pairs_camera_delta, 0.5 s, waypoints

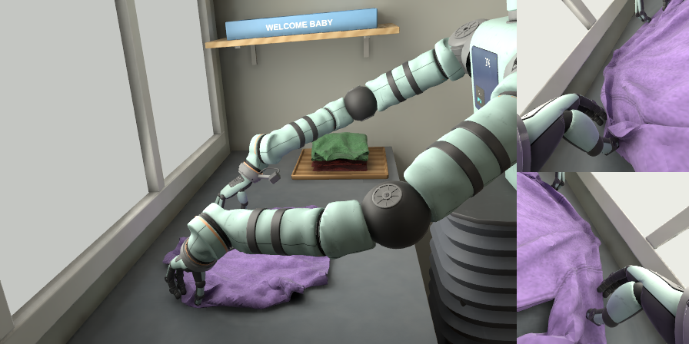R -67 121 1197, 1 95 31, -97 9 -24, 31, tips 13 18 105, 18 61 105, 3 62 105. L -131 236 881, 3 93 36, 77 21 -60, 33, tips 12 -17 104, 18 -63 105, 3 -63 105. Base. Camera 1290, -9 -94 -32

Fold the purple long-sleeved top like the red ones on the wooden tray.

R: position x=+0 y=+2 z=+1 grip=-11 thumb thumb_x=+0 thumb_y=+5 thumb_z=+0 index index_x=+0 index_y=-7 index_z=+0 middle middle_x=+0 middle_y=-7 middle_z=+0 | L: position x=+0 y=+2 z=+1 grip=-21 thumb thumb_x=+1 thumb_y=-5 thumb_z=+0 index index_x=+0 index_y=+7 index_z=+0 middle middle_x=+0 middle_y=+7 middle_z=+0 | base forward=+0 left=+0 turn_left=+0.0
